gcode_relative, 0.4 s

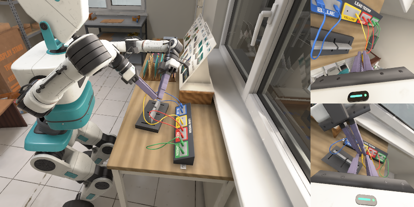R 454 -81 182, 67 -16 -73, 5 -96 26, 25. L 483 -78 171, -34 -67 -66, 30 -74 60, 7. Base. Camera 417 -762 657, 5 79 -61, 100 -7 0

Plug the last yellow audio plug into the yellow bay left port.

T1 G91 G1 X-0.9 Y0.0 Z-0.1 A0.0 B0.0 C0.0 S0.4
T2 G91 G1 X0.0 Y0.0 Z0.0 A0.0 B0.0 C0.0 S0.5
